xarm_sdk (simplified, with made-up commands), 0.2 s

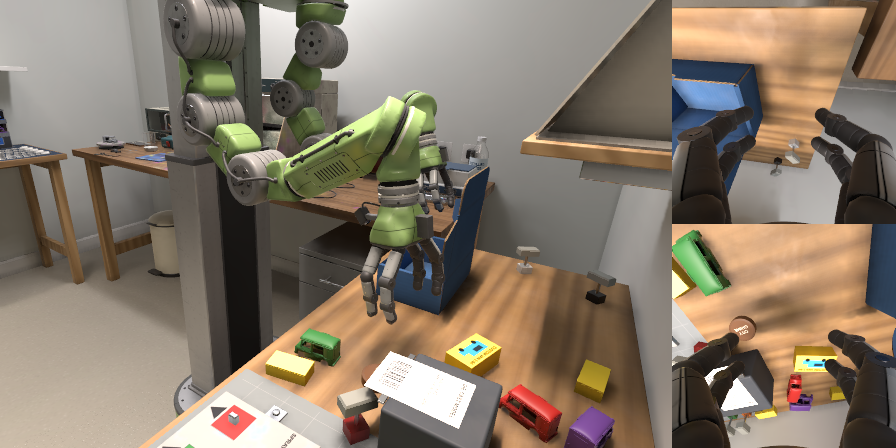R 548 -249 887, 17 -2 -98, 26 96 2, 96, tips 18 -56 147, 18 56 147, -18 56 147, -18 -55 147. L 453 190 908, 37 -13 -92, 3 99 -13, 66, tips 18 41 147, 18 -41 147, -18 -41 147, -18 41 147. Base. Camera 732 -763 1199, -49 80 -34, 85 53 3
right.set_servo_cartesian([548.5, -249.3, 886.6, 178.7, 9.9, 164.6])
right.set_gripper_position(646)
right.move_thumb(18.0, -56.1, 146.5)
right.move_index(18.4, 55.8, 146.7)
right.move_middle(-18.4, 55.6, 146.5)
right.move_ring(-18.4, -55.5, 146.7)
left.set_servo_cartesian([453.0, 189.7, 907.6, -172.0, 22.0, -178.8])
left.set_gripper_position(442)
left.move_thumb(18.2, 40.8, 146.7)
left.move_index(18.4, -40.8, 146.8)
left.move_middle(-18.4, -41.0, 146.7)
left.move_ring(-18.4, 40.7, 146.5)
base.move(0.0, 0.0, 0.0)

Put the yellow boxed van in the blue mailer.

right.set_servo_cartesian([597.5, -244.3, 880.9, 179.5, 12.4, 162.6])
right.set_gripper_position(649)
right.move_thumb(18.0, -56.2, 146.5)
right.move_index(18.4, 56.1, 146.7)
right.move_middle(-18.4, 55.9, 146.5)
right.move_ring(-18.4, -55.8, 146.7)
left.set_servo_cartesian([453.5, 189.8, 907.2, -172.0, 22.0, -178.8])
left.set_gripper_position(445)
left.move_thumb(18.2, 40.7, 146.7)
left.move_index(18.4, -41.5, 146.2)
left.move_middle(-18.4, -41.3, 146.7)
left.move_ring(-18.4, 40.6, 146.6)
base.move(0.1, -0.1, 0.0)
